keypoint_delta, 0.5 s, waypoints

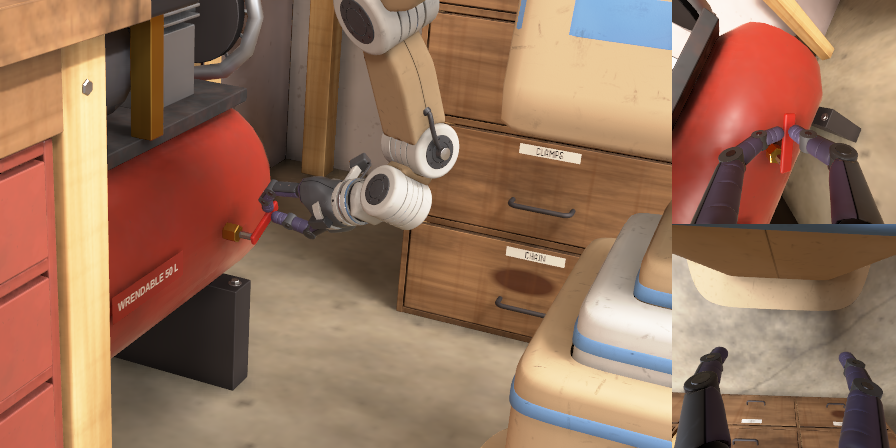R 466 459 1097, 0 100 0, -92 0 39, 126, tips 0 -74 146, 0 74 147. L -51 574 1433, -66 37 66, 63 75 20, 4, tips 0 13 145, 0 -7 144. Camera 902, 2 38 92, 100 -6 0

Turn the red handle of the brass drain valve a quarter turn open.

R500500500500500500500499500 L488505477516460533502463516t500501501i500494502
